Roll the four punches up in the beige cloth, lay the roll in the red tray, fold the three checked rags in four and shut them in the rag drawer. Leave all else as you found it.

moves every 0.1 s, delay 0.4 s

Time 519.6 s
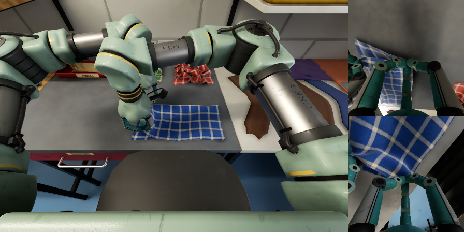C552 R474599315501600500500500400000t500493642i507500642m491503643e543538327 L474599345499599488452510587001t500511644i507498641m492498642e412543323 E500552

R500508500501492500500 L499507501489500501500
hold
hold
hold
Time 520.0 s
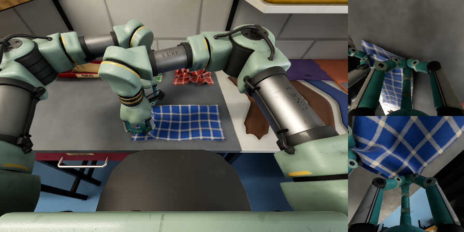C552 R473603316500600500513500401000t500493642i507500642m491503643e542540327 L473602345498595470452525584001t500511644i507498641m492498642e417545324 E500552

hold
hold
Rt500516490i477490483m525488482
R500498500t500505497i489497494m513495493
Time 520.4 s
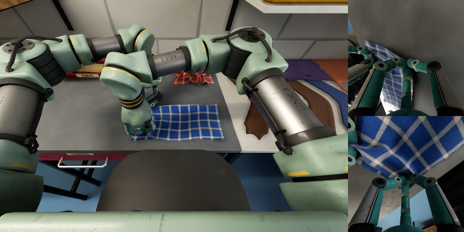C552 R473605316500600500519500402000t500493642i507500642m491503643e542540327 L473604345497593463452531582001t500511644i507498641m492498642e419545325 E500552

R500498500500499500500t500491503i505507503m497504502
Rt500488504i510509504m492507503
R501498499t500483504i515513504m487510503
R501498499500499500500t500491502i510507503m491506502
Rt500492500i508506501m492505501
R501498499500499501500t500497500i504502500m496502500
R501498499t500495500i505503500m495503500
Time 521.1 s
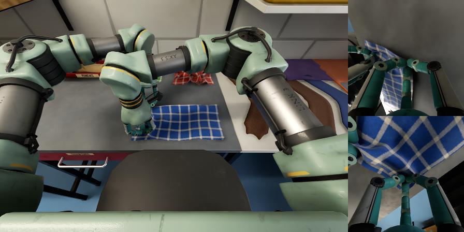C552 R473605317500600500519500402014t500483646i513506645m487507645e542540327 L473604345497593463452531582001t500511644i507498641m492498642e419545325 E500552

R501498499500499500500
R501498499500499500500t500495500i505503500m495503500
Rm497502500
R501498499500499500500t500494500i505503500m495503500
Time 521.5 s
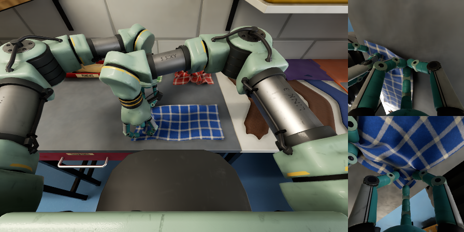C552 R473605317500600500520500402036t500474647i522513646m478513647e542540327 L473604345497593463452531582001t500511644i507498641m492498642e419545325 E500552

Rt500496500m497502500
R501498499500499500500t500495500i505503500m495503500
R501498499500499500500
hold
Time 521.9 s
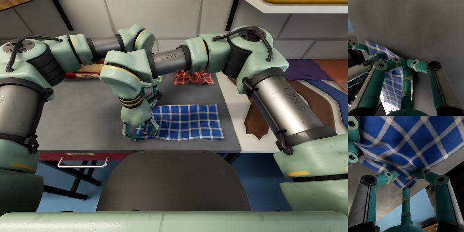C552 R473604317500600500521500402047t500469647i527516646m473516647e542540327 L473604345497593463452531582001t500511644i507498641m492498642e419545325 E500552

Rt500499500
hold
hold
R500500499500497500500
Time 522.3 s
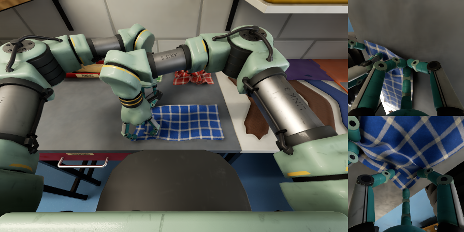C552 R473604317500600500522500403058t500463647i532518646m468519647e542540327 L473604345497593463452531582001t500511644i507498641m492498642e419545325 E500552

R499502499500493500500t500501500i499499500m501499500
R498504499500491500500i499500500
R498504499500491500500
hold
R499501499500496501500
Rt500499500
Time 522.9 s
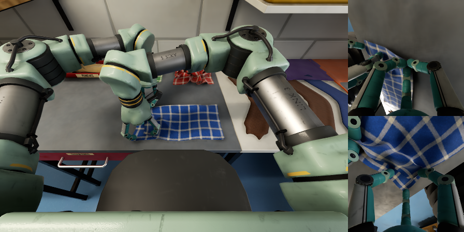C552 R473605317500600500527500404058t500463647i532519646m468519647e542540327 L473604345497593463452531582001t500511644i507498641m492498642e419545325 E500552

Ri500499500
R501499499500500500500
hold
R501500499
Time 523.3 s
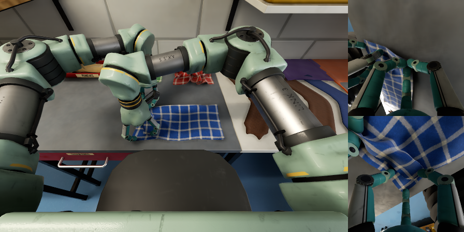C552 R472606317500600500533500406057t500464647i532519646m468518647e541540327 L473604345497593463452531582001t500511644i507498641m492498642e419545325 E500552

R501501499
R501502500
hold
R500502500i500499501
R500502499i500498501
R500503499
hold
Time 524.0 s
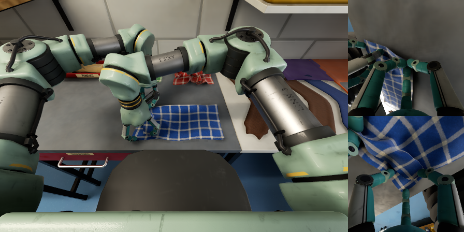C552 R472606317500600500534499406058t500463647i532519646m468518647e541540327 L473604346497593463452531582001t500511644i507498641m492498642e419545325 E500552

Rt500504499i496497500m505497499
Rt500512497i486491496m515491495
R501502500t500520494i476486491m524486490
Rt500518494i477487491m521488491
R501501499t500509498i490494497m509495497
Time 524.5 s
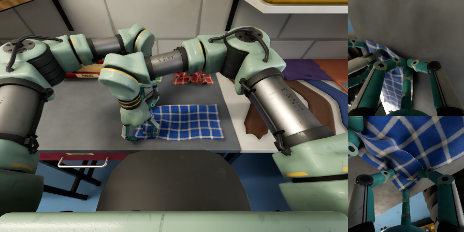C552 R472606317501600499533499406057t500463647i532519646m469518647e540540327 L473604346497593463452531582001t500511644i507498641m492498642e419545325 E500552

Rt500487505i515509507m484510508
R501500498i520511509m479512509
Rt500486504i516509506m484510506
Rt500489503i511506503m492505502
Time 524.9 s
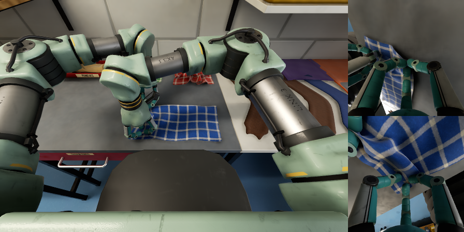C552 R472607317500600500534500406009t500483641i510506638m491505638e541541327 L473604346497593463452531582001t500511644i507498641m492498642e419545325 E500552

Rt500491503i510507503m494503502
Rt500491503i510507503m494503502
R501503500i510507503m494503502
Rt500501500i500500501m502499500
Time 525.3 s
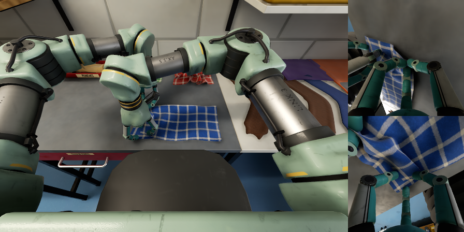C552 R472607317500600500534500406039t500472645i522512645m475514646e541541327 L473604346497593463452531582001t500511644i507498641m492498642e419545325 E500552

Rt500509498i491495498m510494497
Rt500514495i484491494m517490493
R501503499t500515495i483490493m517490492
Rt500514495i484490493m516491492
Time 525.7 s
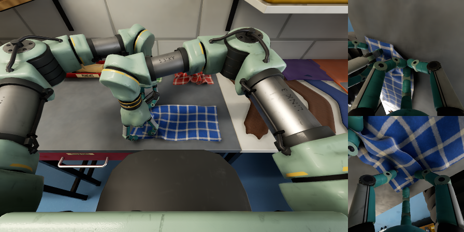C552 R472606317500600500534500406045t500468647i526515645m474516646e541541327 L473604346497593463452531582001t500511644i507498641m492498642e419545325 E500552

R501500498t500506499i494496499m506497499
R501501498t500500502i501501503m499501503
R501502499t500497503i504503505m495502505
R501503499t500497503i505503504m495503504
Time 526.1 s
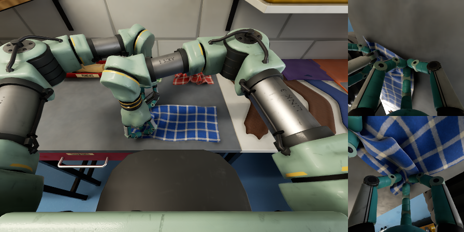C552 R472608317500600500534500406008t500484641i509505639m492505639e541541327 L473604346497593463452531582001t500511644i507498641m492498642e419545325 E500552

R501504499t500497503m496502503
Ri505503503m496502503 L500499499
R501503499t500496503i505503504
Rt500495503i506503504m495502503
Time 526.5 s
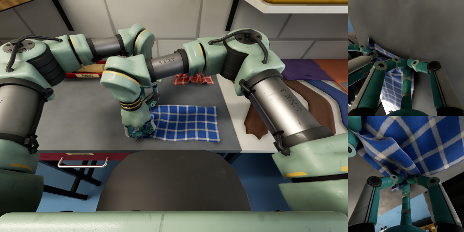C552 R472607317500600500534500406008t500486642i509505642m490506642e541541327 L473604346497593463452531582001t500511644i507498641m492498642e419545325 E500552

Rt500493503i508505504m493504503
R501503499t500490503i511506504m490506503
Rt500489503i512507504m489506503
R502503499t500489503i513507504m489506503
Rt500490503i513507504m489505503
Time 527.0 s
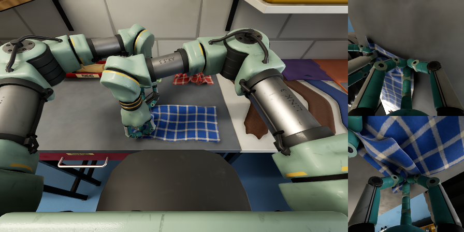C552 R472607317500600500534500406009t500486643i510506643m489506643e541541327 L473604346497593463452531582001t500511644i507498641m492498642e419545325 E500552

R502503499t500491503i513507504m490505503
Rt500491503i513507504m490504503
Rt500499501i502501502m500499501
R501503499t500511496i488493495m514492494
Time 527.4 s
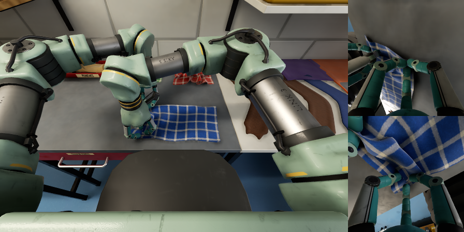C552 R472607317500600500534500406024t500478645i516509644m483511645e541541327 L473604346497593463452531582001t500511644i507498641m492498642e419545325 E500552

Rt500521490i476486486m526485485
Rt500524488i472484481m529483480
R501500499t500517491i479488486m520488486
R501500498t500513494i486492491m514491491
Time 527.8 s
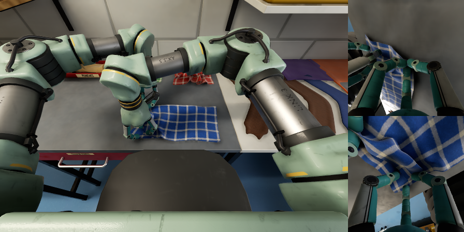C552 R472607317500600500534500406025t500478645i517510644m482510645e541541327 L473604346497593463452531582001t500511644i507498641m492498642e419545325 E500552

R501501498t500510495i489493493m512493493
R501502499t500509497i491495495m509494495
R501503499t500505499i495497499m505497499
Rt500502500i499500501m501499501
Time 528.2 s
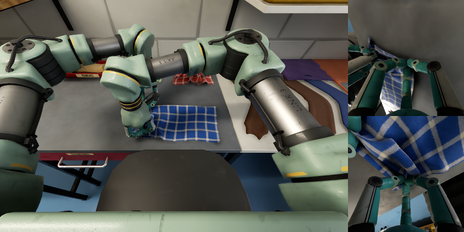C552 R472607317500600500534500406000t500488641i505503639m494504640e541541327 L473604345497593463452531582001t500511644i507498641m492498642e419545325 E500552

Rt500504499i497498499m503498499
R501503499t500503500i498498500m503498500
R501502499t500509497i491494495m509494495
Rt500515492i483490488m517489487
Rt500520488i478487482m522486481
Rt500521487i478486481m523486480
hold
Ri478486481
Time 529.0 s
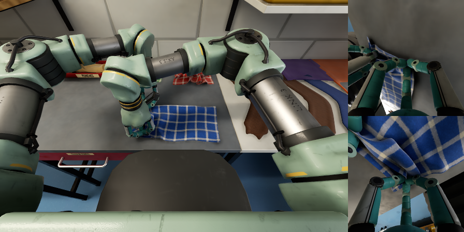C552 R472607317500600500534500406000t500489643i505504641m494504642e541541327 L473604346497593463452531582001t500511644i507498641m492498642e419545325 E500552

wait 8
R503496498500501500500 L502495498
R504489498501502500500 L503492498501501500500
R504485497 L503489497502501500500
R504482497502503500500 L504488497
R504483497 L504488497502500500500
R504483498502503500500 L504489497502500500500
R504484499502503500500 L504489497503500500500
